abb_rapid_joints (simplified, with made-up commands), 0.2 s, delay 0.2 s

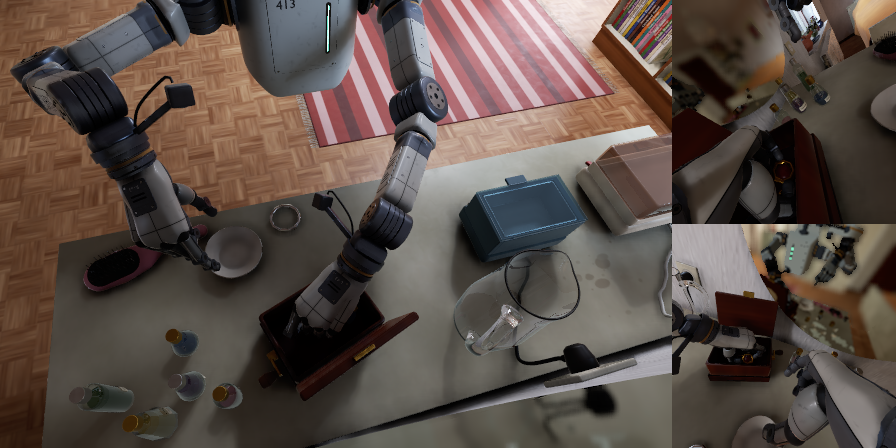R joints 74 66 -49 104 -99 77 -134, 488 -226 188, -1 37 -93, 100 -6 -3, 49, tips 15 3 124, 15 91 125, 6 43 74, -10 40 66, -22 39 60. L joints 71 -2 -57 41 74 -49 -28, 610 -112 50, 14 -21 -97, -54 80 -25, 18, tips 18 -23 107, 17 -68 108, 6 -45 63, -10 -43 55, -22 -42 50. Torso joints 433. Camera 762 -130 682, -45 15 -88, 26 97 4
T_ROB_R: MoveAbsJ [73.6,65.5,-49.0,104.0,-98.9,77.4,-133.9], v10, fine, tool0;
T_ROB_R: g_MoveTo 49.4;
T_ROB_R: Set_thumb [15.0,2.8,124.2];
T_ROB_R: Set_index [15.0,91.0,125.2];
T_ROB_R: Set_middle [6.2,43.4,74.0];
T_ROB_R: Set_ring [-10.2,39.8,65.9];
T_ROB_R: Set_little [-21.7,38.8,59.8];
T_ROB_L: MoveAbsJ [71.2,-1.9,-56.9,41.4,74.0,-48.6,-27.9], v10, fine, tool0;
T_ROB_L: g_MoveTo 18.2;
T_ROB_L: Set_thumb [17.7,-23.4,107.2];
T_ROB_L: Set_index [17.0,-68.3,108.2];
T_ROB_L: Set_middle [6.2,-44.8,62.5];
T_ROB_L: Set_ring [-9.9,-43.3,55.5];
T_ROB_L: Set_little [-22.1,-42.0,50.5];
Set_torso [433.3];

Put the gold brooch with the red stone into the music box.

T_ROB_R: MoveAbsJ [73.7,65.5,-49.0,103.9,-98.8,77.4,-133.9], v10, fine, tool0;
T_ROB_R: g_MoveTo 49.3;
T_ROB_R: Set_thumb [15.6,3.4,123.8];
T_ROB_R: Set_index [15.5,90.9,125.3];
T_ROB_R: Set_middle [6.3,43.4,73.6];
T_ROB_R: Set_ring [-10.3,39.8,65.8];
T_ROB_R: Set_little [-21.5,38.7,59.8];
T_ROB_L: MoveAbsJ [70.9,-1.7,-58.7,40.9,75.7,-47.0,-28.5], v40, fine, tool0;
T_ROB_L: g_MoveTo 3.1;
T_ROB_L: Set_thumb [17.0,-26.4,105.1];
T_ROB_L: Set_index [18.0,-62.3,106.2];
T_ROB_L: Set_middle [6.1,-44.8,63.5];
T_ROB_L: Set_ring [-9.9,-43.3,56.5];
T_ROB_L: Set_little [-21.1,-42.1,51.5];
